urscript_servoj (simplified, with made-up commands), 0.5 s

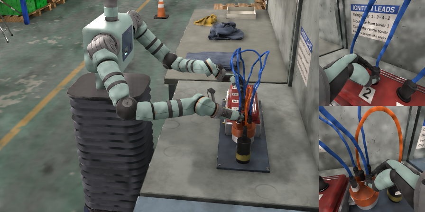R joints 32 50 -28 84 64 -36 74, 614 -273 960, 34 70 -63, 91 -42 2, 1, tips 15 32 103, 14 53 105, 6 38 52. L joints 41 13 -33 80 7 -67 133, 636 47 951, 56 -56 -60, -71 -71 0, 6, tips 15 -27 104, 14 -54 105, 6 -38 53. Torso joints 311. Base. Camera 573 -1705 1729, -18 88 -45, 98 18 -4
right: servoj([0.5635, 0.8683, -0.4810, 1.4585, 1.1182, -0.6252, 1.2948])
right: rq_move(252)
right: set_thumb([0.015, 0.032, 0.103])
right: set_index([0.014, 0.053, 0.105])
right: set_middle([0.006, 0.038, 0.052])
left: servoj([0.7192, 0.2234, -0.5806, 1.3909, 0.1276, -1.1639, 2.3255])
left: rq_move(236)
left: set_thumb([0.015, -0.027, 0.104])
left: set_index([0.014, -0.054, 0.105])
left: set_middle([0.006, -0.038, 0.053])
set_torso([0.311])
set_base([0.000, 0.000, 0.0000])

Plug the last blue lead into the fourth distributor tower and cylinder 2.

right: servoj([0.5721, 0.8611, -0.4911, 1.4404, 1.1279, -0.6281, 1.2850])
right: rq_move(255)
right: set_thumb([0.018, 0.064, 0.085])
right: set_index([0.020, 0.019, 0.085])
right: set_middle([0.006, 0.037, 0.052])
left: servoj([0.7219, 0.2200, -0.5836, 1.3688, 0.1261, -1.1493, 2.3230])
left: rq_move(255)
left: set_thumb([0.018, -0.061, 0.085])
left: set_index([0.020, -0.020, 0.086])
set_torso([0.310])
set_base([0.000, 0.000, 0.0001])
